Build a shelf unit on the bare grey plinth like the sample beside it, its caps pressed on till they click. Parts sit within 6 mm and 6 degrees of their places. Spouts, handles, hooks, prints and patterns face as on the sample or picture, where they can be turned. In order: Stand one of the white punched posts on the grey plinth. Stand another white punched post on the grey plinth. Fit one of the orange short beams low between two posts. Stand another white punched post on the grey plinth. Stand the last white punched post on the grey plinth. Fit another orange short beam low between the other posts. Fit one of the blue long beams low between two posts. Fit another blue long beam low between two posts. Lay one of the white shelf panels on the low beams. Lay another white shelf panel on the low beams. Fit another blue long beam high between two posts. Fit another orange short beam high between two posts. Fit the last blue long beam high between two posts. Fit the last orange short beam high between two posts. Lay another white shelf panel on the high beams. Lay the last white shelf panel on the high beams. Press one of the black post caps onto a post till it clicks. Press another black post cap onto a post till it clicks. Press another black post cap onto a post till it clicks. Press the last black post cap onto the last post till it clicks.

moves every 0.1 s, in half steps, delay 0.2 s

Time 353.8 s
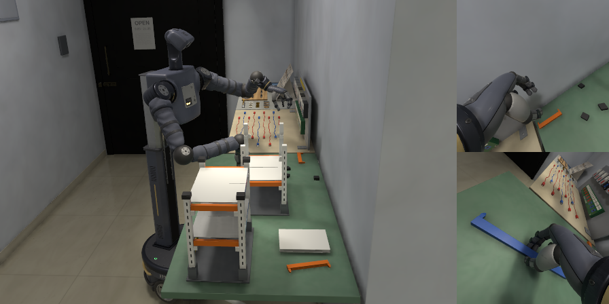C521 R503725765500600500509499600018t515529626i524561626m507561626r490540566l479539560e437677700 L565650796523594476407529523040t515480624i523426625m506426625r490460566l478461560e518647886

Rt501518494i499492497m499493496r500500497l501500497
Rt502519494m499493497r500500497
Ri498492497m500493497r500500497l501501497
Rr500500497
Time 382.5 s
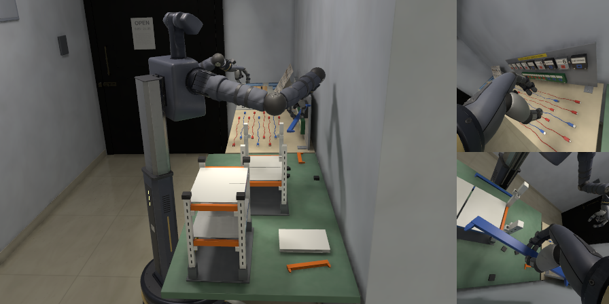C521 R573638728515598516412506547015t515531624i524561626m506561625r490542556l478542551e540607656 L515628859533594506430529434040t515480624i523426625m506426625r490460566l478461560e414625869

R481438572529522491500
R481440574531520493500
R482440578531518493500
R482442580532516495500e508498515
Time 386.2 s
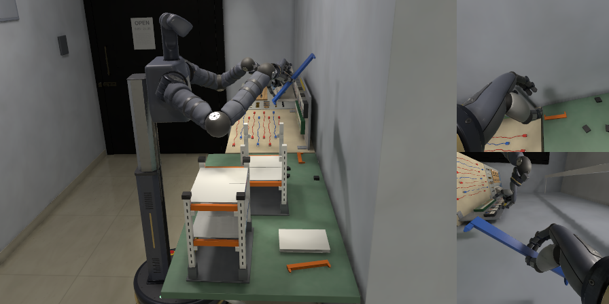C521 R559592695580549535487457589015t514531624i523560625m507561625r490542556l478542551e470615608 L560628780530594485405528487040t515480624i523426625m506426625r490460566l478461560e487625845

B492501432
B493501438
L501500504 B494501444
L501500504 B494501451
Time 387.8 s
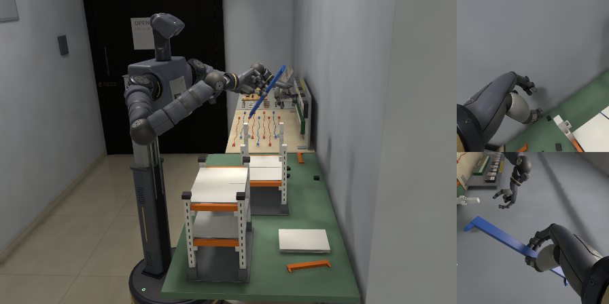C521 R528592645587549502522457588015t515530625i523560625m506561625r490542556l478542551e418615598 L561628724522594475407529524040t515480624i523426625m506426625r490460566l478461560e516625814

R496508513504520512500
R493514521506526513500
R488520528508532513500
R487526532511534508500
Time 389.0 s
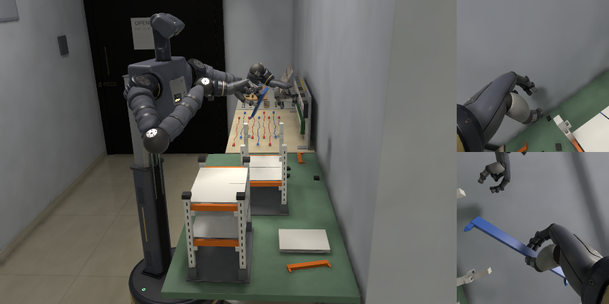C521 R522608660573560468567442546015t515530625i523560625m506561625r490542556l478542551e428632608 L561628724522594475407529524040t515480624i523426625m506426625r490460566l478461560e516625814

R480530529518520475500
R480530529518518473500
R480532529518514471500e465574558
R480532529517510469500e452564552
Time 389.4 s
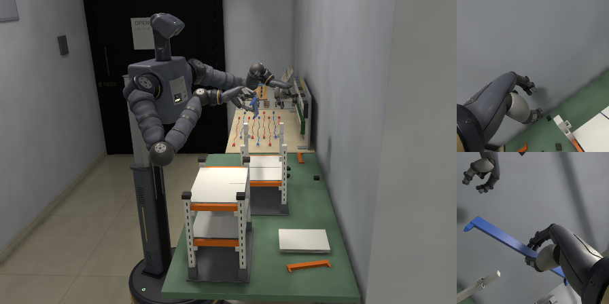C521 R518614666577552465562426525015t515530625i523560625m506561625r490542556l478542551e426650621 L561628724522594475407528524040t515480624i523426625m506426625r490460566l478461560e516625814

R480532529517506467500
R478532530515502465500
R479534532515498465500
R477534534513494466500
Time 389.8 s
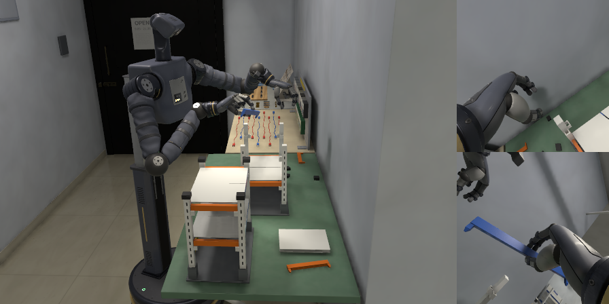C521 R514622674587536466541409509015t515530625i523560625m506561625r490542556l478542551e414663632 L561628724522594475407529524040t515480624i523426625m506426625r490460566l478461560e516625814

R477534534511490466500e451518520
R480534529511484468500e465504499
R484534525509480470500e478494487
R487532518508478472500e490486475
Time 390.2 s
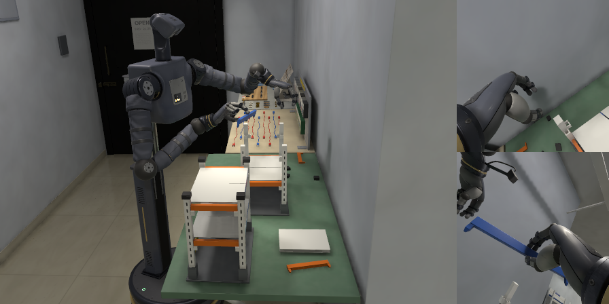C521 R510628681595518474520402503015t515530625i523560625m506560625r490542556l478542551e403667637 L561628724522594475407529524040t515480624i523426625m506426625r490460566l478461560e516625814

R490532512506476477500
R495532505504482485500
R498530500
R498522500500498498500
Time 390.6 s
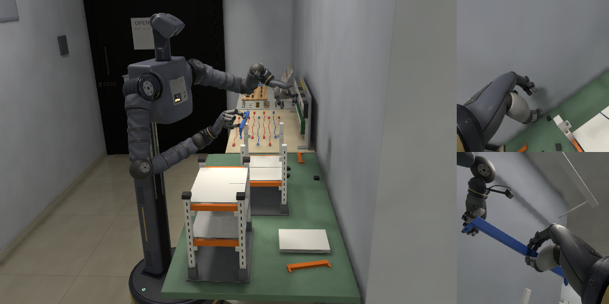C521 R507635685600501490501400500015t515530625i523560625m506560625r490542556l478542551e402664632 L561628724523594475407529524040t515480624i523426625m506426625r490460566l478461560e516625814

R500514500
hold
R500500500
hold
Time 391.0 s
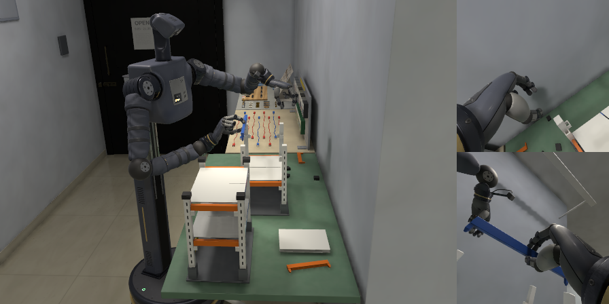C521 R507639685600499492499400500015t514530625i523560625m506560625r490542556l478542551e402664632 L561628724522594475407529524040t515480624i523426625m506426625r490460566l478461560e516625814

hold
R498502498500498502500
R497504496501496504500
R495506495501494504500
R495506495501494504500
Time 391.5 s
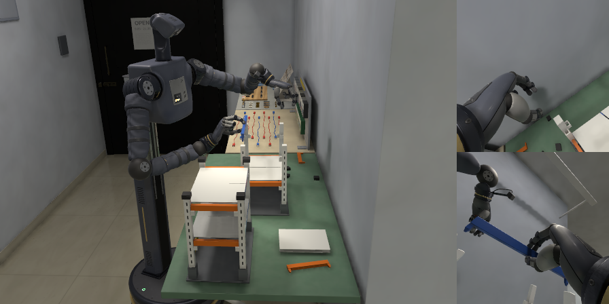C521 R507640685600501494501400500015t514530625i523560625m506560625r490542556l478542551e401664631 L561628724522594475407529524040t515480624i523426625m506426625r490460566l478461560e516625814

R497514496501494504500
R498522498
R498526500
R500528502
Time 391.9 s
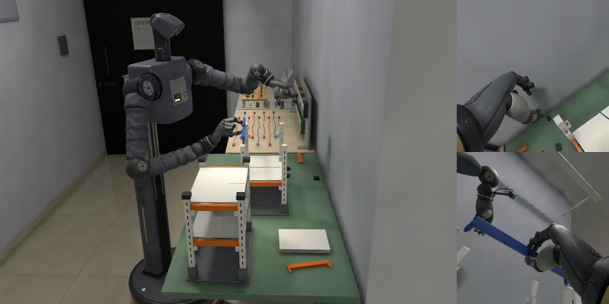C521 R506643684600503497503400500015t514530625i523560625m506561625r490542556l478542551e400662629 L561628724523594475407529524040t515480624i523426625m506426625r490460566l478461560e516625814

R500528500
R500528500t504517495i499494498
R500528500
R500530500
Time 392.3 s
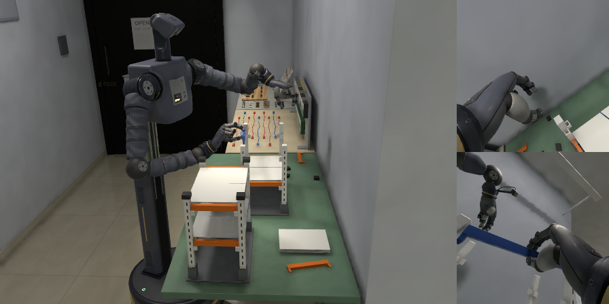C521 R506650684600503497503400500015t511530624i523559625m507562626r490542556l478542551e400663629 L561628724523594475407529524040t515480624i523426625m506426625r490460566l478461560e516625814

R500528500t507516495m499490496
R500532500t507513496i499492497m498487495
R502532500t506509497i499488496m498485495
R502522498i499489496m499482493
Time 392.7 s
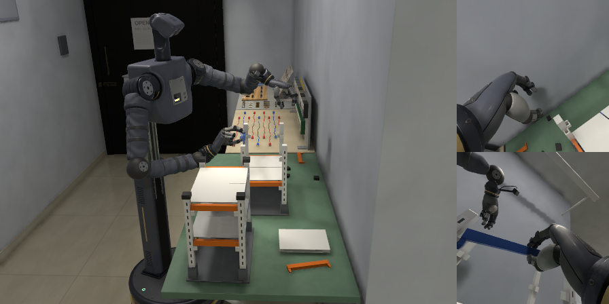C521 R506655684600503497503400500016t511532624i523560625m506566627r490542556l478542551e401663630 L561628724523594475407529524040t515480624i523426625m506426625r490460566l478461560e516625814

Rt509515496i499494498m499485494
R498500500i499497499
Rt511517495
hold
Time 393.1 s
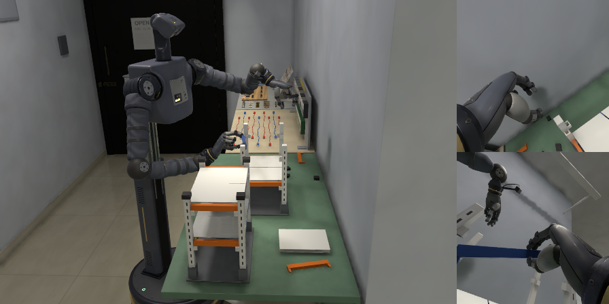C521 R506657684600503497503400500016t510530624i523557624m507564627r490542556l478542551e401664631 L561628724522594475407529524040t515480624i523426625m506426625r490460566l478461560e516625814

hold
R502494500
R500488500t512517495m499487494
R500480500
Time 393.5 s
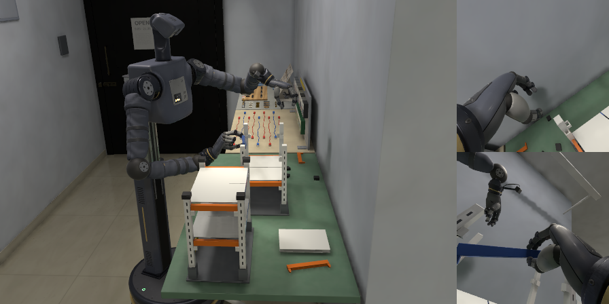C521 R506656684600504497504400500016t510530624i523558624m507564627r490542556l478542551e401663631 L561628724522594475407529524040t515480624i523426625m506426625r490460566l478461560e516625814

R498476500m499486493
R500472498
R500474500502502500500
R502474502502502498500
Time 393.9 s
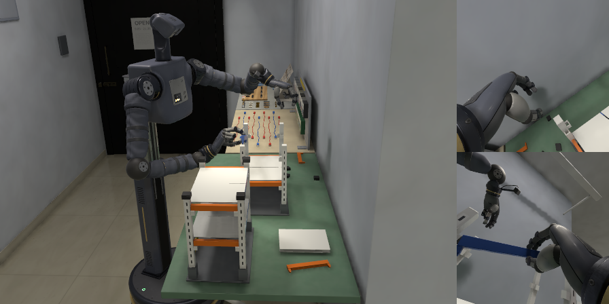C521 R506651684600504497504400500016t514530624i524559625m507563626r490542556l478542551e400663630 L561628724523594475407529524040t515480624i523426625m506426625r490460566l478461560e516625814

R502474502502504498500
R500472502500504498500
R500474502499504496500t506517495i499494498m499489495
R502472502
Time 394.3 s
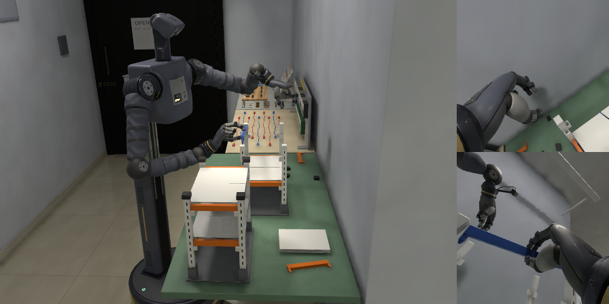C521 R507645685600502495502400500015t518530624i524560625m506561625r490542556l478542551e401663630 L561628724522594475407529524040t515480624i523426625m506426625r490460566l478461560e516625814

R502472502502504498500t500517495m499494497
R500478502
R500484502500502498500t496517495i499492497m500496498
R500492502
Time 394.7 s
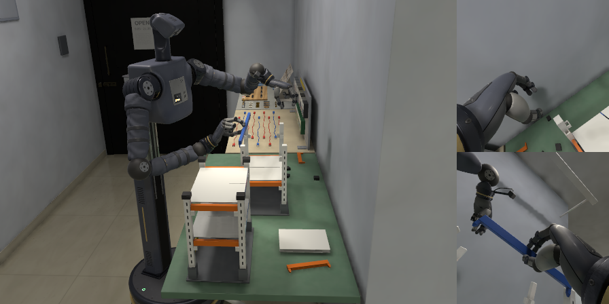C521 R507640685600501493501400500015t520530624i524560625m505559624r490542556l478542551e401664631 L561628724522594475407529524040t515480624i523426625m506426625r490460566l478461560e516625814

hold
hold
hold
R498500498500498500500
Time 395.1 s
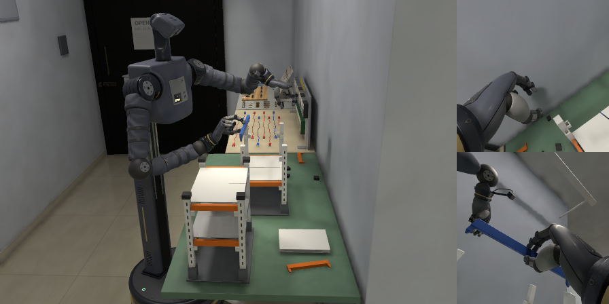C521 R507639685600500492500400500015t518530624i524560625m506560625r490542556l478542551e402664632 L561628724522594475407529524040t515480624i523426625m506426625r490460566l478461560e516625814

R498500498498494500500t498517495i499493498m500493497
R497502496498492502500
R497502494498490502500
R495502497498490502500
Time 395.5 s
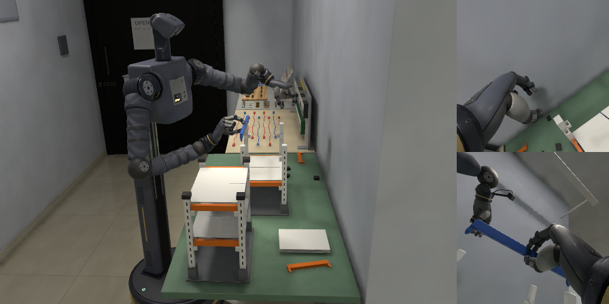C521 R507640685600501497501400501015t517530624i524559625m506560625r490542556l478542551e401663630 L561628724522594475407529524040t515480624i523426625m506426625r490460566l478461560e516625814

R495504497496490503500
R497508496496492503500
R497512496498494502500
R498520498498496502500
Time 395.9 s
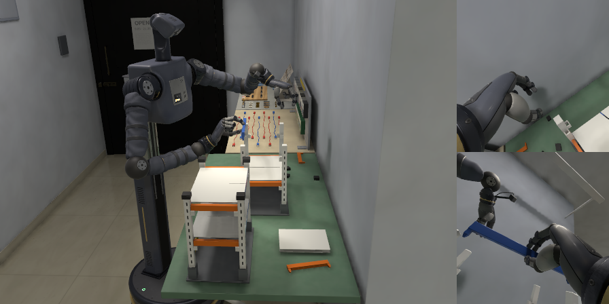C521 R506641684600503503503400503015t516530624i524559625m506560625r490542556l478542551e400660625 L561628724522594475407529524040t515480624i523426625m506426625r490460566l478461560e516625814

R500526500
R500530500
R500532500t498517495i498494498
R500532500
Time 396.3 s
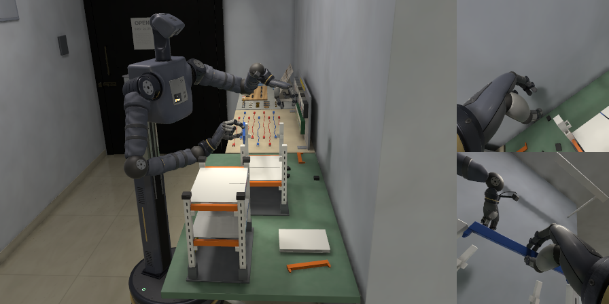C521 R506646684600504505504400504015t516530624i524559625m506561625r490542556l478542551e400659625 L561628724522594475407529524040t515480624i523426625m506426625r490460566l478461560e516625814

R500530500
R500530502
R500528500t503516495m499490496
R500522500
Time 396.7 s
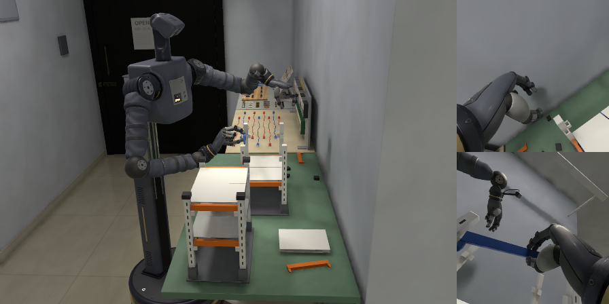C521 R506653684600504504504400504016t512530624i523559625m506563625r490542556l478542551e400660626 L561628724523594475407529524040t515480624i523426625m506426625r490460566l478461560e516625814

R500514500502500500500t506516495i500496498m499488495
R500506500
hold
Rt508517496
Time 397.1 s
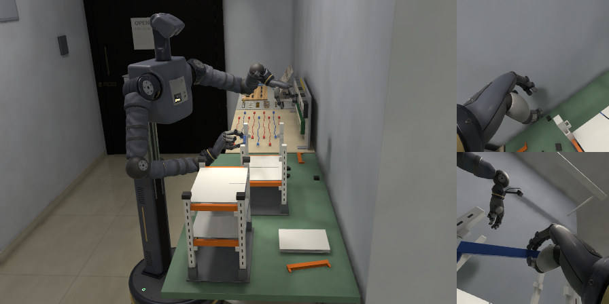C521 R506656684600503505503400504016t510530624i524557624m506563626r490542556l478542551e401661627 L561628724523594475407529524040t515480624i523426625m506426625r490460566l478461560e516625814

hold
Rt509517496i499498500
R498494500
R498488500
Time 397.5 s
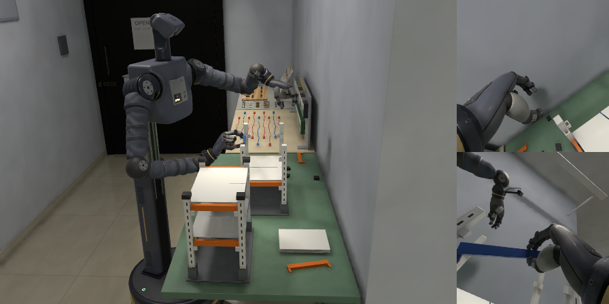C521 R506656684600504505503400504016t510530624i524558624m506564626r490542556l478542551e401661627 L561628724522594475407529524040t515480624i523426625m506426625r490460566l478461560e516625814

R500482500t510517495i499496499m499487494
R500476500
R500472500
R500472502502502500500
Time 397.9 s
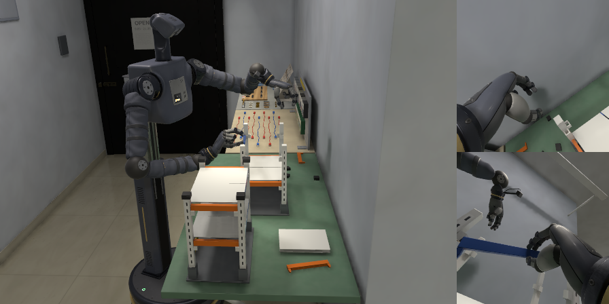C521 R506653684600504505504400504016t513530624i523559625m506563626r490542556l478542551e400660626 L561628724522594475407529524040t515480624i523426625m506426625r490460566l478461560e516625814

R500474502502506498500
R501474504503508495500
R503474504503510495500
R503474504504510497500t503517495i499494498m500490496
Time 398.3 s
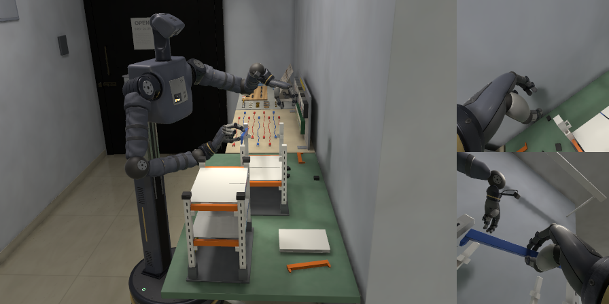C521 R506646684600502500502400502015t516530625i523559625m505561625r490542556l478542551e401661627 L561628724522594475407529524040t515480624i523426625m506426625r490460566l478461560e516625814

R503474504504508497500
R502474502503508495500t496510497r500501499
R502478502t495509497m501493497
R500484502502504498500t496510497
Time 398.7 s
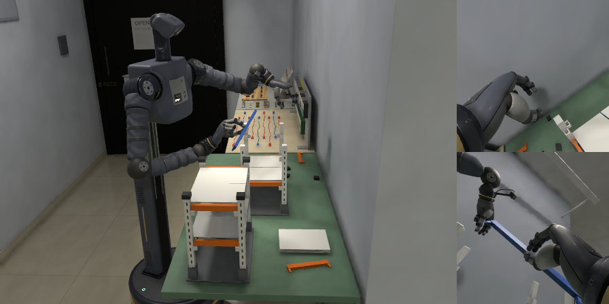C521 R507641685600500495500400500006t521537623i522554623m505560625r490543556l478542551e401663631 L561628724522594475407529524040t515480624i523426625m506426625r490460566l478461560e516625814

R500492502t497511496i500498499m500491496
Rt499512495m499489495
Rt500513496i500497500m499488495
hold
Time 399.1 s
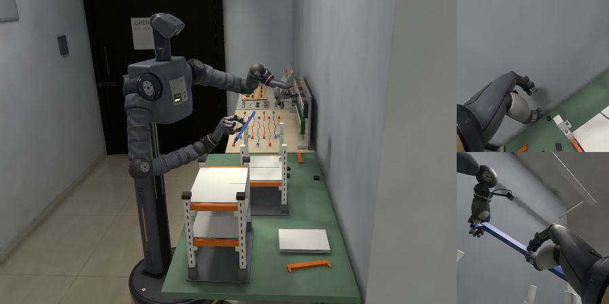C521 R507639685600499493499400500005t519537623i523553623m506561626r490543556l478542551e402664632 L561628724522594475407529524040t515480624i523426625m506426625r490460566l478461560e516625814

Rt498512496m500489495
Rt497505498i500504501m500495497r500499502l500500501
Rt496492500i501514501m500506498r500498506l501498505
Rt496483501i502520501m500512498r500497507
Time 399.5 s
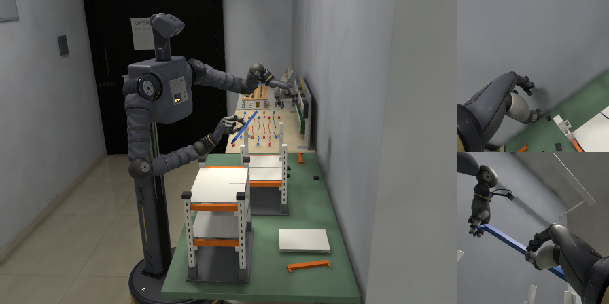C521 R507639685600499493499400500005t519538623i523553624m506561627r490543556l478542551e402664632 L561628724522594475407529524040t515480624i523426625m506426625r490460566l478461560e516625814

Rt497481501i501517501m500513500r500498507l501498506
Rt499488501r500499505
Rt500496500r500500502l500500502
Rr500500501l500500501
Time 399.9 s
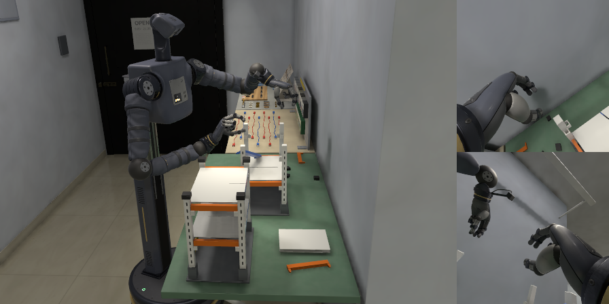C521 R507639685600499493499400500040t515519624i524574625m506574625r490540565l479539559e402664632 L561628724523594475407529524040t515480624i523426625m506426625r490460566l478461560e516625814

Rl500500501
hold
hold
R500500500501502504500
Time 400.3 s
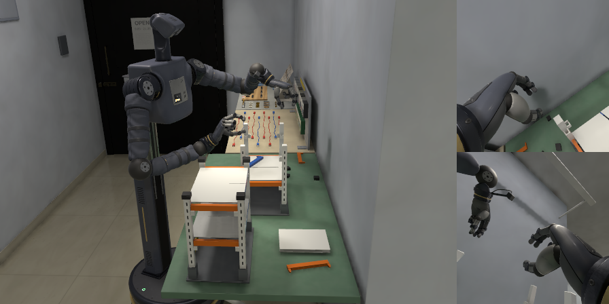C521 R507639685600499493499400500040t515519624i524575625m506574625r490540566l479539560e402664632 L561628724522594475407529524040t515480624i523426625m506426625r490460566l478461560e516625814

R500500500504502510500
R500502500507504517500
R500506500508504523500
R500512498509504529500
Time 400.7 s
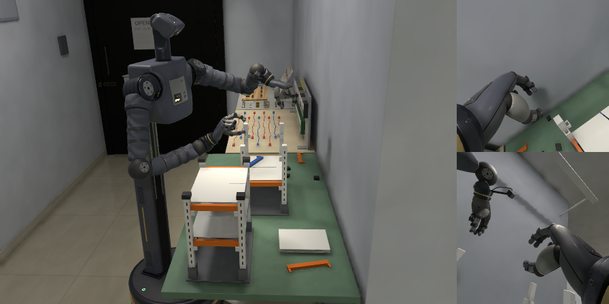C521 R507640685599509491508400496040t515519624i524575625m506574625r490540566l479539560e400665633 L561628724522594475407529524040t515480624i523426625m506426625r490460566l478461560e516625814

R500518498511506533500
R500524498514508534500
R501526496514508534500
R503526495512508537500e503510518
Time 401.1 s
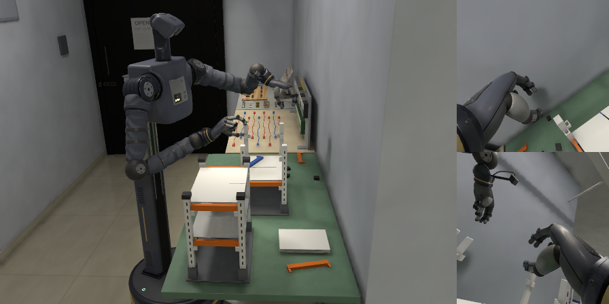C521 R507644684595530489529405488040t515519624i524575625m506574625r490540566l479539560e396668638 L561628724523594475407529524040t515480624i523426625m506426625r490460566l478461560e516625814

R503526495512508537500e513508516
R503526495512508535500e517510518
R503526495512508535500e523510519
R504524497514508536500e530508522
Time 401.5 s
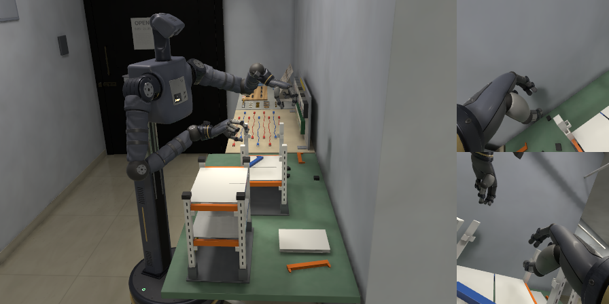C521 R508651683583555487551417477040t515519624i524575625m506574625r490540566l479539560e398670642 L561628724523594475407529524040t515480624i523426625m506426625r490460566l478461560e516625814

R506524497512508537500
R506524497512508537500
R506526497512508537500
R504526497512508535500
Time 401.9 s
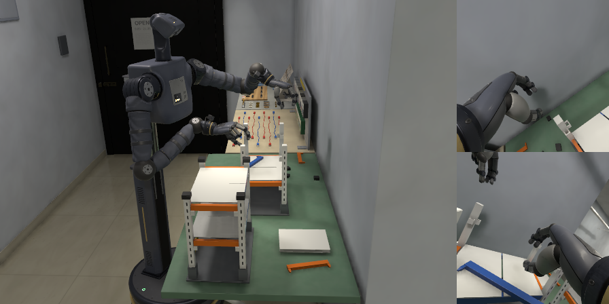C521 R508657683564576489570436466040t515519624i524575625m506574625r490540566l479539560e405672647 L561628724523594475407529524040t515480624i523426625m506426625r490460566l478461560e516625814

R503526495510510535500
R505528493510510535500e547500525
R507530495510510537500
R507530495510510537500
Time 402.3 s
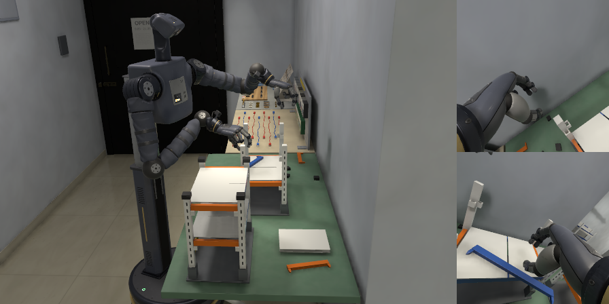C521 R508664682542591493581460457040t515519624i524575625m506574625r490540566l479539560e413673653 L561628724523594475407529524040t515480624i523426625m506426625r490460566l478461560e516625814

R507530495510510535500
R505528495509510531500
R504526497506508527500
R502528498505506519500
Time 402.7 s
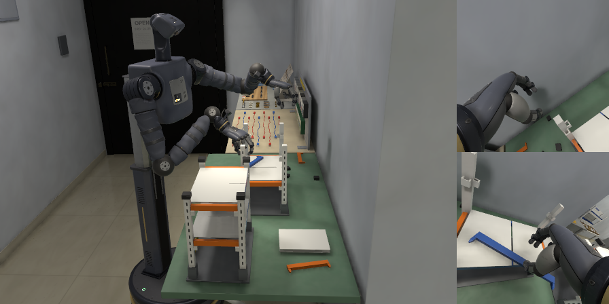C521 R508672681514599499585487448040t515519624i524575625m506574625r490540566l479539560e422672659 L561628724523594475407529524040t515480624i523426625m506426625r490460566l478461560e516625814

R502530500504504512500
R502526500
R500516500
R500508500
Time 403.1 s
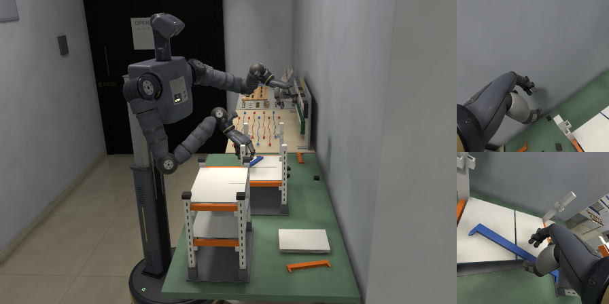C521 R509677681506600501584495446040t515519624i524575625m506574625r490540566l479539560e424672662 L561628724522594475407529524040t515480624i523426625m506426625r490460566l478461560e516625814

R500504500
hold
hold
R504508497501500506500
